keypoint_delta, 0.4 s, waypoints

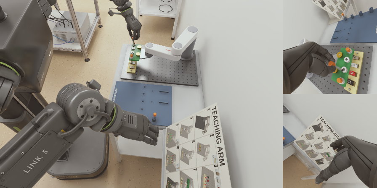R -6 452 186, 1 100 0, 100 -1 5, 81, tips 13 -10 103, 18 89 104, 3 90 105, -11 90 102, -24 88 86. L -30 624 806, 0 100 0, -69 1 72, 6, tips 11 -30 103, 20 -49 106, 5 -49 105, -9 -36 47, -18 -35 43. Base. Camera 807, 2 82 57, 100 -2 0

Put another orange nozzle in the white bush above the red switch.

R500500500t500500500 L498507495505500496496500505t502491498i499507497m500504498r500500500l500500500 B500500500
